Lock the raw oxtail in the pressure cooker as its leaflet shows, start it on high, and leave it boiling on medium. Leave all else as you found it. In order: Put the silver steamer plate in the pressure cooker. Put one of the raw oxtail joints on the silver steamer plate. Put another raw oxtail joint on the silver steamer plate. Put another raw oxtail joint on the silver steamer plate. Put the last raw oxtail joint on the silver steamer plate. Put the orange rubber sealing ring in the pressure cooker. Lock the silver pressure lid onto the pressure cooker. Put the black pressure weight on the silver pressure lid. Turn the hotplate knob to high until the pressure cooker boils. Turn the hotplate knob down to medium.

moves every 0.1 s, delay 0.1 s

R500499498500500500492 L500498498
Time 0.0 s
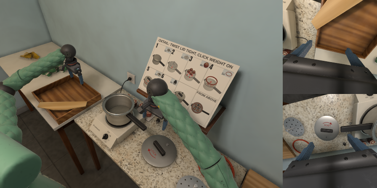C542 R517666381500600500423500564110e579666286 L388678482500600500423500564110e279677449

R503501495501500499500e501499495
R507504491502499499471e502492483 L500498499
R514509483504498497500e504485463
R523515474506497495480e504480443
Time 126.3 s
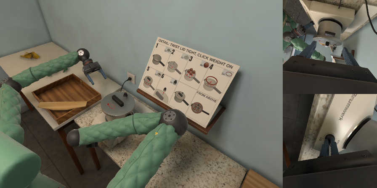C542 R445723398547571552489446583008e533635354 L430673472556558440573500568085e289672455

hold
hold
hold
hold
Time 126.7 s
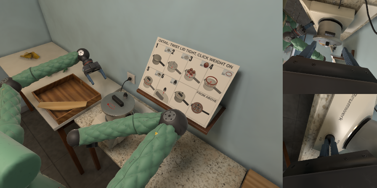C542 R445723398547571552489446583008e533635354 L430673472556558440573500568085e289672455

hold
hold
hold
hold
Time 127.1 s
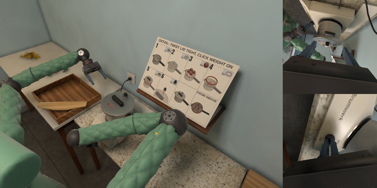C542 R445723398547571552489446583008e533635354 L430673472556558440573500568085e289672455

hold
hold
hold
hold
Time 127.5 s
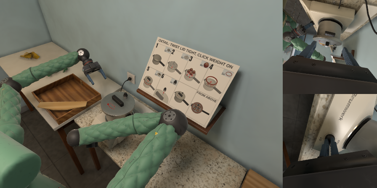C542 R445723398547571552489446583008e533635354 L430673472556558440573500568085e289672455

hold
hold
hold
hold
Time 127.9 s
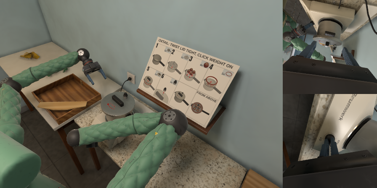C542 R445723398547571552489446583008e533635354 L430673472556558440573500568085e289672455

hold
hold
hold
hold
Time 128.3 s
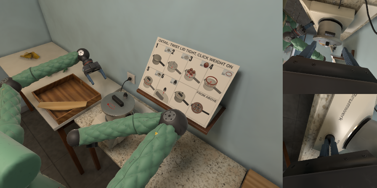C542 R445723398547571552489446583008e533635354 L430673472556558440573500568085e289672455

hold
hold
hold
hold
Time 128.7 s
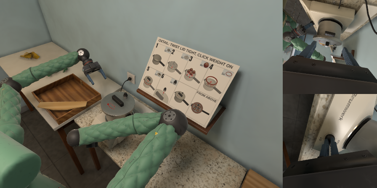C542 R445723398547571552489446583008e533635354 L430673472556558440573500568085e289672455

hold
hold
hold
hold
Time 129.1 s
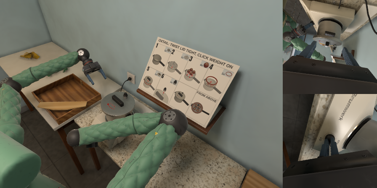C542 R445723398547571552489446583008e533635354 L430673472556558440573500568085e289672455

hold
hold
hold
hold
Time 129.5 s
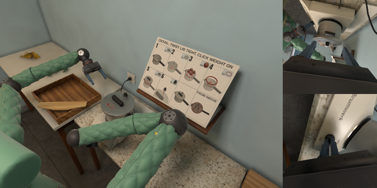C542 R445723398547571552489446583008e533635354 L430673472556558440573500568085e289672455

hold
hold
hold
hold
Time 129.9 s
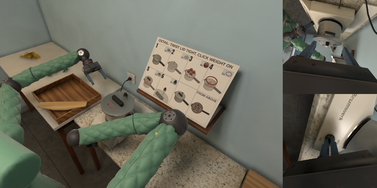C542 R445723398547571552489446583008e533635354 L430673472556558440573500568085e289672455

hold
hold
hold
hold
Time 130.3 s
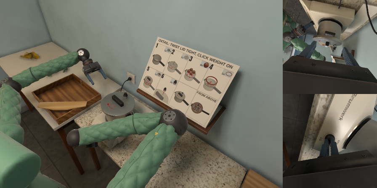C542 R445723398547571552489446583008e533635354 L430673472556558440573500568085e289672455

hold
hold
hold
hold
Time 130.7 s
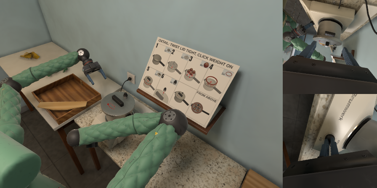C542 R445723398547571552489446583008e533635354 L430673472556558440573500568085e289672455

hold
hold
hold
hold
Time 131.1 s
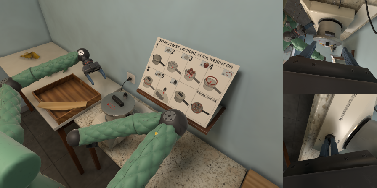C542 R445723398547571552489446583008e533635354 L430673472556558440573500568085e289672455

hold
hold
hold
hold
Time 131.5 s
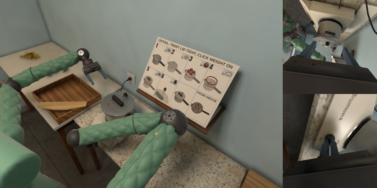C542 R445723398547571552489446583008e533635354 L430673472556558440573500568085e289672455

hold
hold
hold
hold
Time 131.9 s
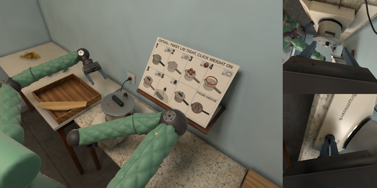C542 R445723398547571552489446583008e533635354 L430673472556558440573500568085e289672455

hold
hold
hold
hold
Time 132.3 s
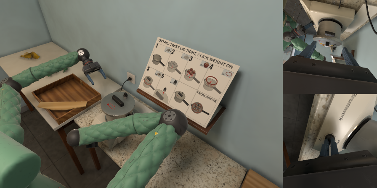C542 R445723398547571552489446583008e533635354 L430673472556558440573500568085e289672455

hold
hold
hold
hold
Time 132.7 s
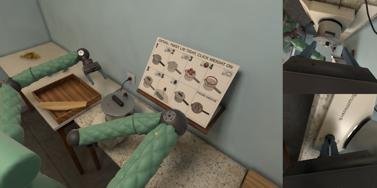C542 R445723398547571552489446583008e533635354 L430673472556558440573500568085e289672455

hold
hold
hold
hold
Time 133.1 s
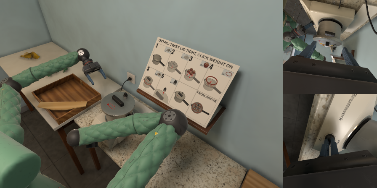C542 R445723398547571552489446583008e533635354 L430673472556558440573500568085e289672455

hold
hold
hold
hold
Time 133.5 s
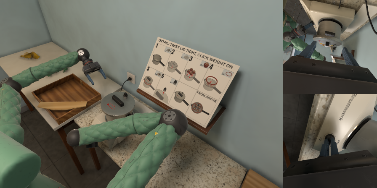C542 R445723398547571552489446583008e533635354 L430673472556558440573500568085e289672455

hold
hold
hold
hold
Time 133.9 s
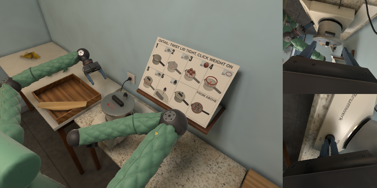C542 R445723398547571552489446583008e533635354 L430673472556558440573500568085e289672455

hold
hold
hold
hold
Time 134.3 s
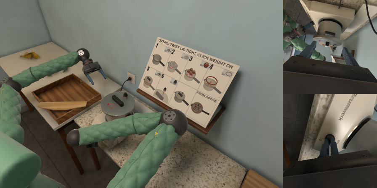C542 R445723398547571552489446583008e533635354 L430673472556558440573500568085e289672455

hold
hold
hold
hold
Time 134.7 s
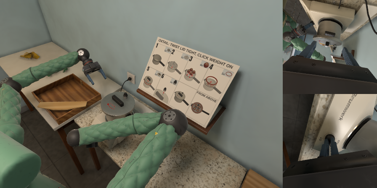C542 R445723398547571552489446583008e533635354 L430673472556558440573500568085e289672455

hold
hold
hold
hold
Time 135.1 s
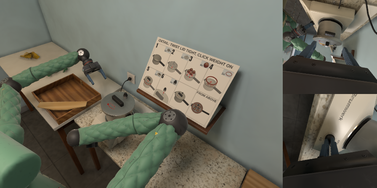C542 R445723398547571552489446583008e533635354 L430673472556558440573500568085e289672455

hold
hold
hold
hold
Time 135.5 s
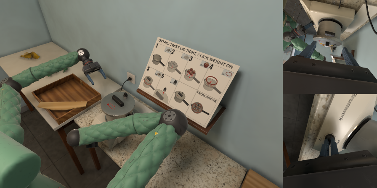C542 R445723398547571552489446583008e533635354 L430673472556558440573500568085e289672455

hold
hold
hold
hold
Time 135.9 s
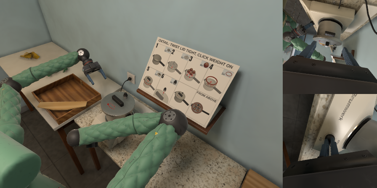C542 R445723398547571552489446583008e533635354 L430673472556558440573500568085e289672455

hold
hold
hold
hold
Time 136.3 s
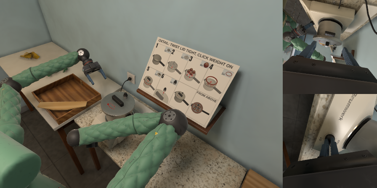C542 R445723398547571552489446583008e533635354 L430673472556558440573500568085e289672455

hold
hold
hold
hold
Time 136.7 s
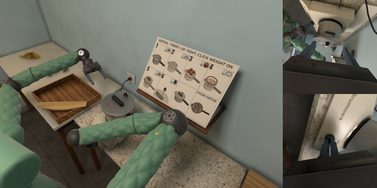C542 R445723398547571552489446583008e533635354 L430673472556558440573500568085e289672455

hold
hold
hold
hold
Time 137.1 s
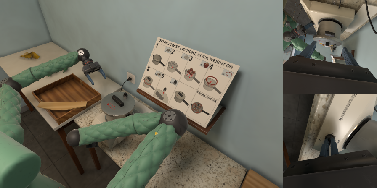C542 R445723398547571552489446583008e533635354 L430673472556558440573500568085e289672455

hold
hold
hold
hold
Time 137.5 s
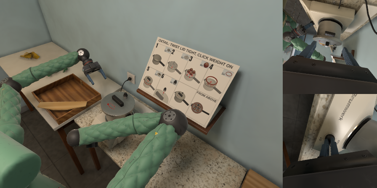C542 R445723398547571552489446583008e533635354 L430673472556558440573500568085e289672455

hold
hold
hold
hold
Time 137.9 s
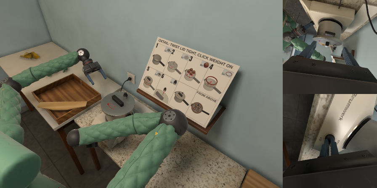C542 R445723398547571552489446583008e533635354 L430673472556558440573500568085e289672455

hold
hold
hold
hold
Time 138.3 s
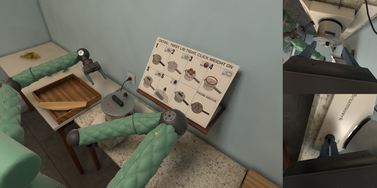C542 R445723398547571552489446583008e533635354 L430673472556558440573500568085e289672455

hold
hold
hold
hold
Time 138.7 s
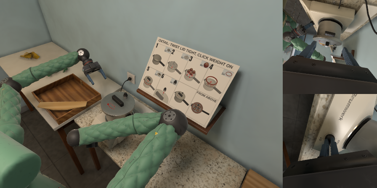C542 R445723398547571552489446583008e533635354 L430673472556558440573500568085e289672455

hold
hold
hold
hold
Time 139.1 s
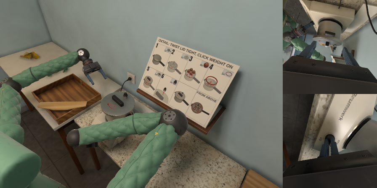C542 R445723398547571552489446583008e533635354 L430673472556558440573500568085e289672455

hold
hold
hold
hold
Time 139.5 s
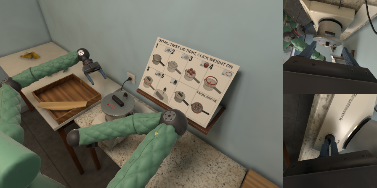C542 R445723398547571552489446583008e533635354 L430673472556558440573500568085e289672455

hold
hold
hold
hold
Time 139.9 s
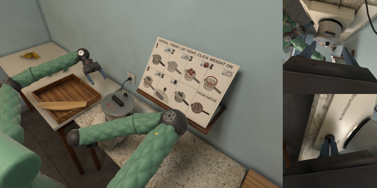C542 R445723398547571552489446583008e533635354 L430673472556558440573500568085e289672455

hold
hold
hold
hold
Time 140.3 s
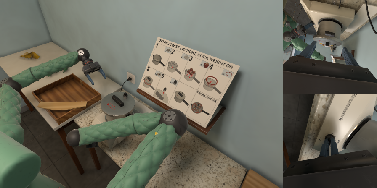C542 R445723398547571552489446583008e533635354 L430673472556558440573500568085e289672455

hold
hold
hold
hold
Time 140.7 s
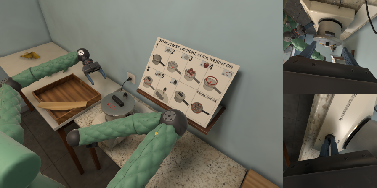C542 R445723398547571552489446583008e533635354 L430673472556558440573500568085e289672455

hold
hold
hold
hold
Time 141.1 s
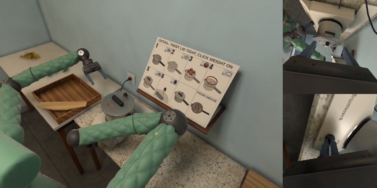C542 R445723398547571552489446583008e533635354 L430673472556558440573500568085e289672455

hold
hold
hold
hold
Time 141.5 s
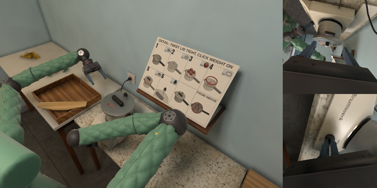C542 R445723398547571552489446583008e533635354 L430673472556558440573500568085e289672455

hold
hold
hold
hold
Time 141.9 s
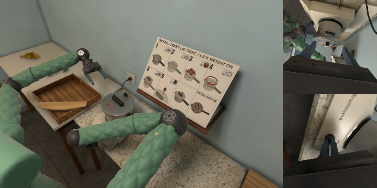C542 R445723398547571552489446583008e533635354 L430673472556558440573500568085e289672455

hold
hold
hold
hold
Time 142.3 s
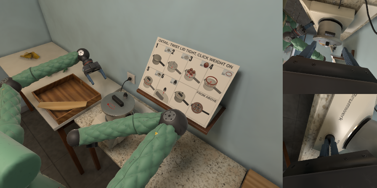C542 R445723398547571552489446583008e533635354 L430673472556558440573500568085e289672455

hold
hold
hold
hold
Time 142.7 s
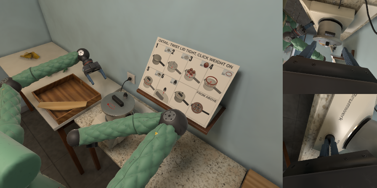C542 R445723398547571552489446583008e533635354 L430673472556558440573500568085e289672455

hold
hold
hold
hold
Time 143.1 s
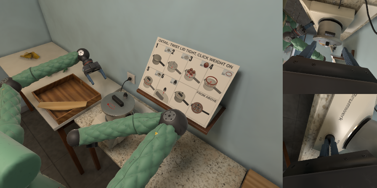C542 R445723398547571552489446583008e533635354 L430673472556558440573500568085e289672455

hold
hold
hold
hold
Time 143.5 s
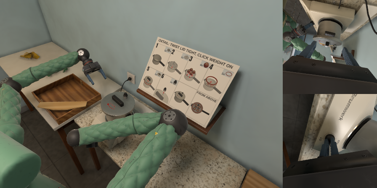C542 R445723398547571552489446583008e533635354 L430673472556558440573500568085e289672455

hold
hold
hold
hold
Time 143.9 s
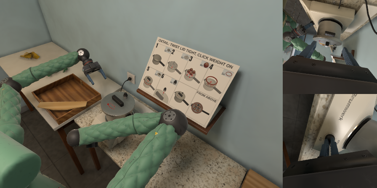C542 R445723398547571552489446583008e533635354 L430673472556558440573500568085e289672455

hold
hold
hold
hold
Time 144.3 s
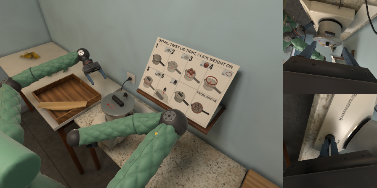C542 R445723398547571552489446583008e533635354 L430673472556558440573500568085e289672455

hold
hold
hold
hold
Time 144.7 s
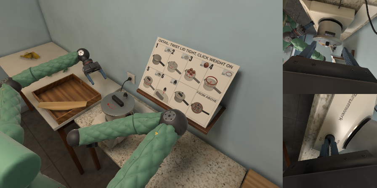C542 R445723398547571552489446583008e533635354 L430673472556558440573500568085e289672455

hold
hold
hold
hold
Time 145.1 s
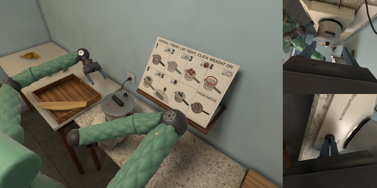C542 R445723398547571552489446583008e533635354 L430673472556558440573500568085e289672455

hold
hold
hold
hold
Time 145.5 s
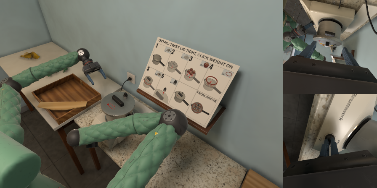C542 R445723398547571552489446583008e533635354 L430673472556558440573500568085e289672455

hold
hold
hold
hold
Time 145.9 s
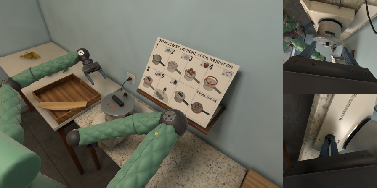C542 R445723398547571552489446583008e533635354 L430673472556558440573500568085e289672455

hold
hold
hold
hold
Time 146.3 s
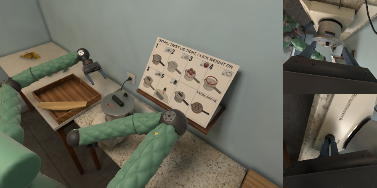C542 R445723398547571552489446583008e533635354 L430673472556558440573500568085e289672455

hold
hold
hold
hold
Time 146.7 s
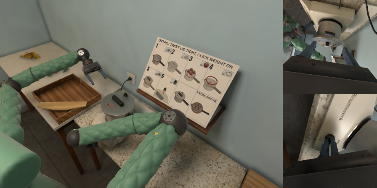C542 R445723398547571552489446583008e533635354 L430673472556558440573500568085e289672455

hold
hold
hold
hold
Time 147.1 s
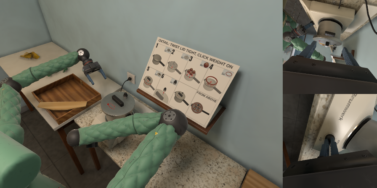C542 R445723398547571552489446583008e533635354 L430673472556558440573500568085e289672455

hold
hold
hold
hold
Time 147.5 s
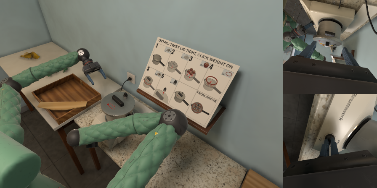C542 R445723398547571552489446583008e533635354 L430673472556558440573500568085e289672455

hold
hold
hold
hold
